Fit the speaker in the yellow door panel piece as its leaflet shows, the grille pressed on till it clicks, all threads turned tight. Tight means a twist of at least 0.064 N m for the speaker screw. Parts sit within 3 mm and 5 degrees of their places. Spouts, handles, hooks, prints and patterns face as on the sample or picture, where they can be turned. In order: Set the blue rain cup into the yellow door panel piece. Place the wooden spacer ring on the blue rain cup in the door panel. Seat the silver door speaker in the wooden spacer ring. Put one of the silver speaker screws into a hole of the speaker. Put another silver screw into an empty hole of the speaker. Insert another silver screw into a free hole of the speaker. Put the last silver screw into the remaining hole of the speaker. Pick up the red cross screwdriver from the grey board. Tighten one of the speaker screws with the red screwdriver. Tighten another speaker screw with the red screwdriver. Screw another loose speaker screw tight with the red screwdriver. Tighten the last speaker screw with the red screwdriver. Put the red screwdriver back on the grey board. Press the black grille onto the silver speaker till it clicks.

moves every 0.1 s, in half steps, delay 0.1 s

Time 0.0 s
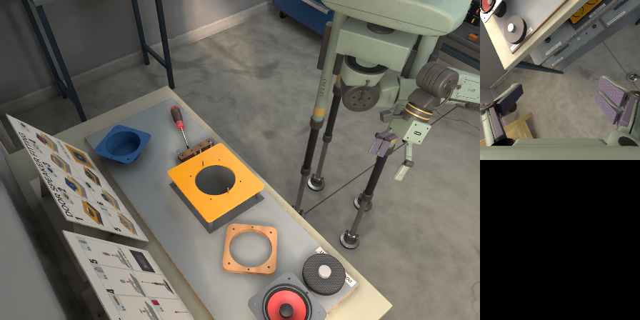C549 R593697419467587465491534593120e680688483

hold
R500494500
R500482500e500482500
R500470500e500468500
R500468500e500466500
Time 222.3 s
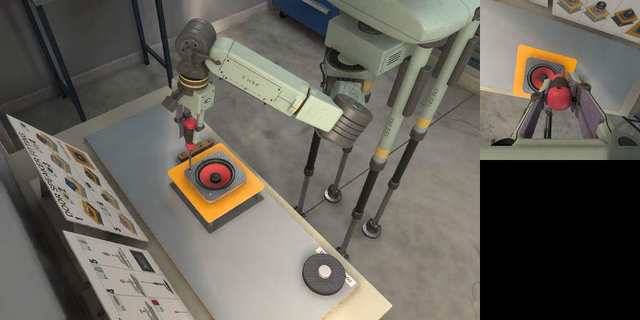C549 R468669423486599495429494571029e555651412

R500504500489626501500
R500504500487624499500e504508495
R500504500487624499500e500506497
R500504500489624501500e501502498
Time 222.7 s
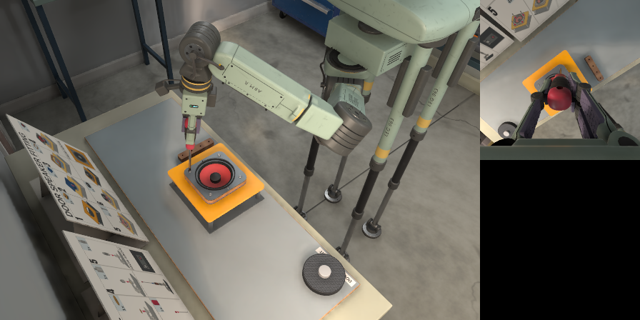C549 R468669423484599500508502600029e555654410

R498504499489624501500e497504500
R498504499487624499500e497498503
R500504500486624501500e493500502
R500504500486622501500e490502502
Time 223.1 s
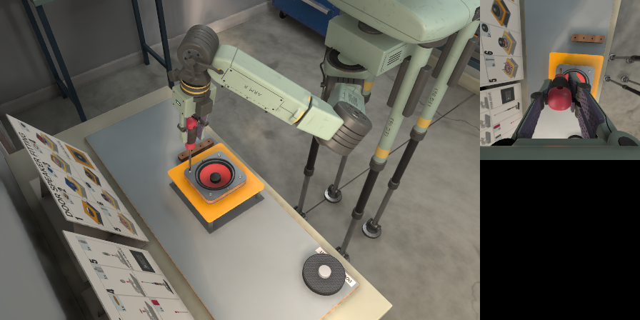C549 R468669423485599505582510557029e555654410

R498504499486626501500e489498504
R498504499487624502500e488496505
R498504499487622502500e492490506
R500504500487624502500
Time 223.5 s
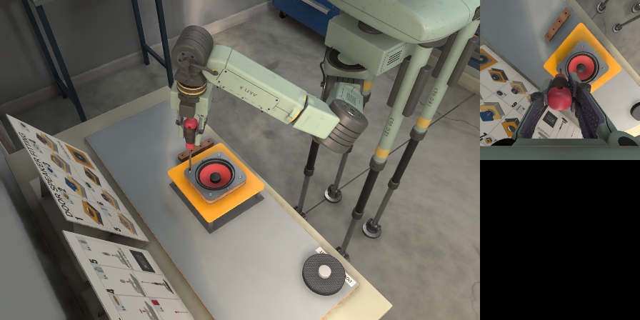C549 R468669423489599507595512473029e553653411

R499504502486624501500e492492506
R497504500489616501500
R498504499493574502500
R500504500497528500500e500500500
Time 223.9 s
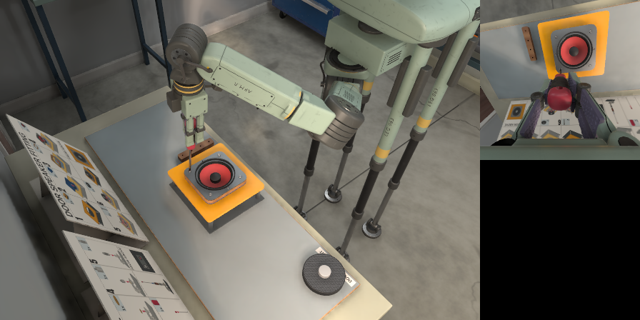C549 R468669423494600504540506409029e550652412

hold
hold
R498494499506460500500
R498484499510418498500
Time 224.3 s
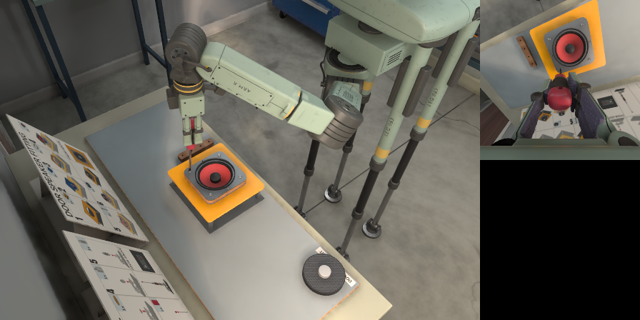C549 R468669423494600504529505404029e550652413

R500484500511390499500
R502492501511382499500
R503498500513376501500
R500500500514376499500e533468510
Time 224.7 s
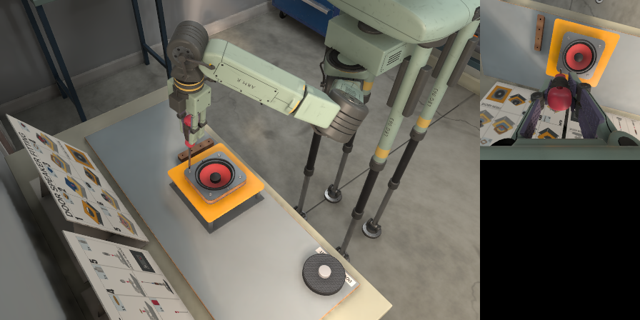C549 R468667423491599506583511446029e554647414

R500500500514376499500e524480505
R500500500513376498500e520490501
R500500500513376498500e514504496
R500500500513376498500e507508495
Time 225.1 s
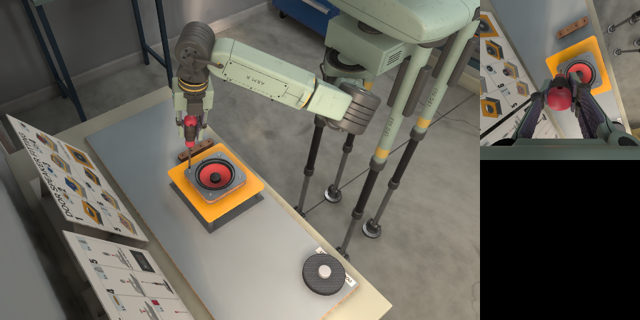C549 R468667423486599506594511532029e559643415

R500500500514376499500e505506497
R500500500514376499500e503504497
R500500500513376498500e498502499
R500500500513376498500e496496502
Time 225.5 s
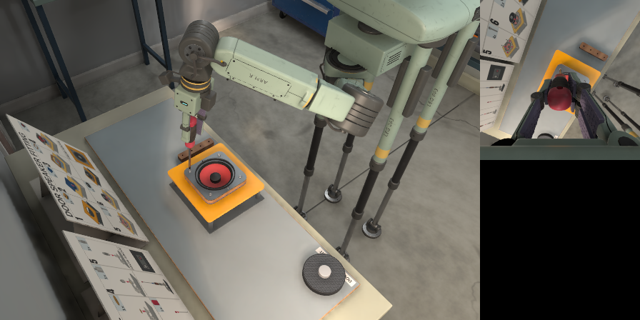C549 R468667423484599502534504594029e560644414

R500500500513374498500e493498502
R502500501513376498500e492494506
R500500500513376498500e488498505
R500498500511376499500e491492508
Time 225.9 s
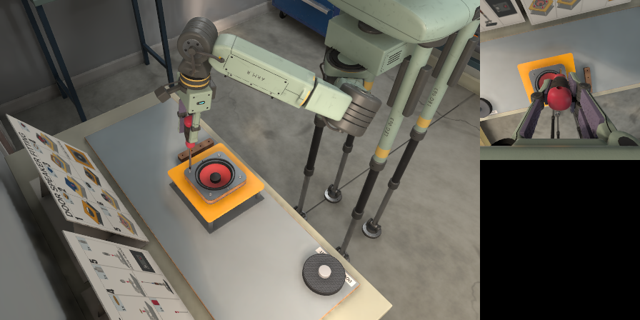C549 R468668423486599497448495585029e559643415

R500500500511374499500e489492506
R500500500514374499500e489494506
R500500500514376499500e489490509
R500500500513384498500e488500505
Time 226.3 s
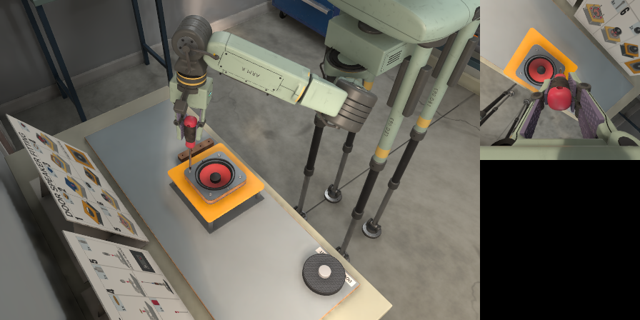C549 R468668423490599495401491513029e556642416

R500498500507426498500
R500500500503472500500
hold
hold
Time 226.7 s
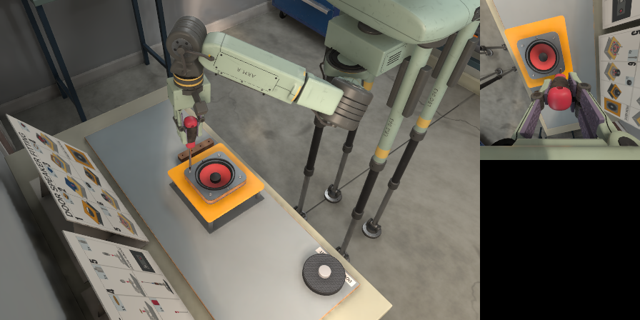C549 R468668423494600497409493458029e555642417

R498508499500500500500
R497514500499508502500
R500512500494548500500
R500506500490592502500e497530482
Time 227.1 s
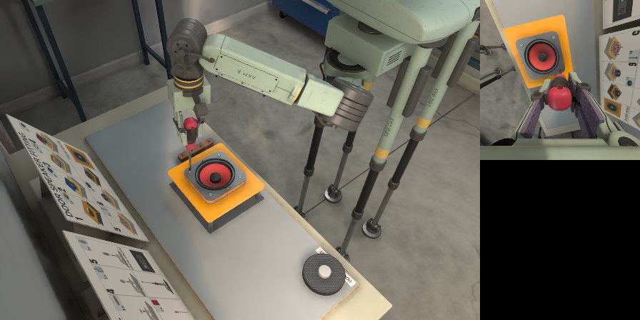C549 R467669423493600496409492460029e555642416

R500506500489618501500
R500506500489624501500
R500506500487624499500
R500506500487622499500
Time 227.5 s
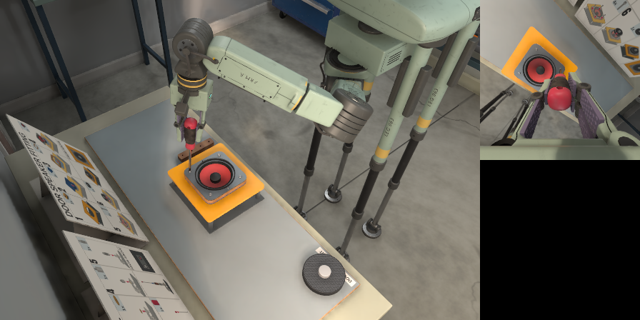C549 R468669423489599495406491533029e555648413

R498506499487624499500
R498504499487622499500e505516491
R498504499487624499500e505510494
R500504500486624501500e513500498
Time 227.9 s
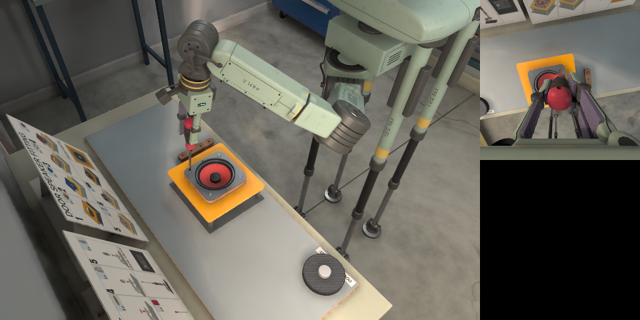C549 R468669423485599497465497594029e555653411

R500504500486624501500
R500504497487626499500e503502500
R498504499487624499500
R498504499487622502500e497500500
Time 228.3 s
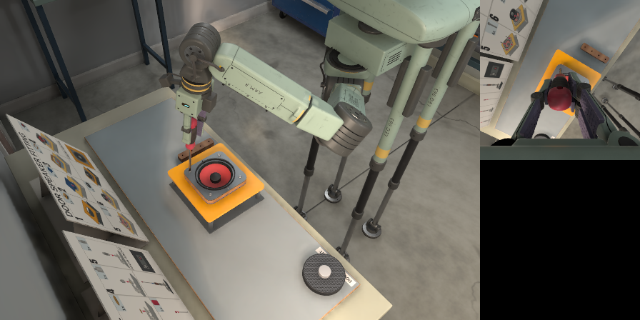C549 R468669423484599502550506586029e555654410

R500504500486624501500e496498502
R498504499487624502500e496492505
R498504499486622501500e490496505
R498504499486622501500e486500504
